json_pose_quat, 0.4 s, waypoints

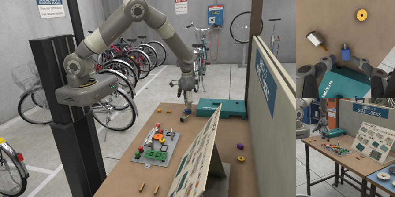R 490 357 61, 0 -1 -100, -50 86 0, 37, tips 0 -36 176, 30 123 158, 0 23 177, -30 124 158. Base. Camera 874 -759 599, -47 80 -38, 88 47 -10
{"arm": {"position": [0.490, 0.357, 0.061], "rotation": [0.002, 0.261, -0.965, 0.003], "gripper": 0.037, "thumb": [0.000, -0.036, 0.176], "index": [0.030, 0.123, 0.158], "middle": [0.000, 0.023, 0.177], "ring": [-0.030, 0.124, 0.158]}, "base": [0.000, 0.000, 0.000]}

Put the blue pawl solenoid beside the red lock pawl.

{"arm": {"position": [0.491, 0.358, 0.059], "rotation": [0.000, 0.261, -0.965, 0.001], "gripper": 0.039, "thumb": [0.000, -0.032, 0.176], "index": [0.030, 0.124, 0.158], "middle": [0.000, 0.030, 0.178], "ring": [-0.030, 0.125, 0.157]}}
